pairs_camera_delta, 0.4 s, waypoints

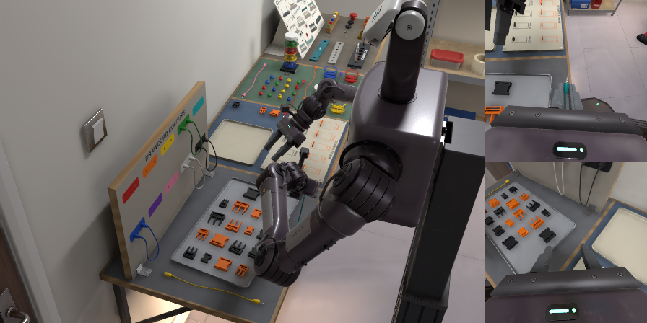R 98 -32 1918, -67 71 23, -36 -58 73, 56. L 199 89 1751, 32 23 92, 87 30 -38, 10. Base. Camera 1276, 0 -78 -63

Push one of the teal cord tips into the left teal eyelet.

R: position x=+0 y=+0 z=+0 | L: position x=-12 y=-76 z=-127 rotation rx=+6.7 ry=-18.4 rz=-17.3 grip=-10
